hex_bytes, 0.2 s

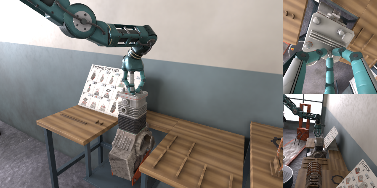R -24 240 766, 6 100 4, 82 -3 -57, 16, tips 0 -17 153, 14 8 152, -14 8 152. Base. Camera 485, 1 32 95, 100 -4 0

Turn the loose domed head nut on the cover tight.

7FD7FC7F57958D22A9E3E800800800800800800800800800800800800
